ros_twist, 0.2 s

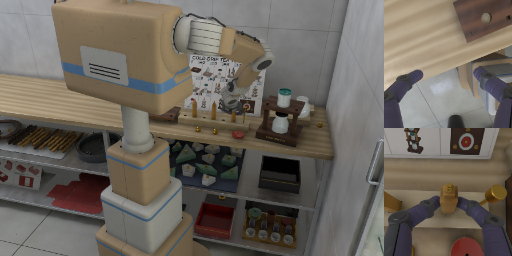R 523 -175 86, 68 19 -71, 26 -97 -1, 16, tips 0 -16 146, 0 17 147. L 323 332 257, 11 -1 -99, -8 -100 0, 73, tips 0 45 146, 0 -44 147. Base. Camera -851 -753 838, 75 44 -49, 51 -86 0

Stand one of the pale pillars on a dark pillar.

right_twist: {linear: {x: 0.000, y: 0.000, z: 0.000}, angular: {x: 0.00, y: 0.00, z: 0.00}}
right_gripper: {position: 0.000}
right_thumb: {thumb_x: 0.000, thumb_y: 0.083, thumb_z: -0.047}
right_index: {index_x: 0.000, index_y: -0.114, index_z: -0.073}
left_twist: {linear: {x: 0.000, y: 0.000, z: 0.000}, angular: {x: 0.00, y: 0.00, z: 0.00}}
left_gripper: {position: 0.074}
left_thumb: {thumb_x: 0.000, thumb_y: 0.000, thumb_z: 0.000}
left_index: {index_x: 0.000, index_y: 0.000, index_z: 0.000}
cmd_vel: {linear: {x: 0.000, y: 0.000}, angular: {z: 0.00}}
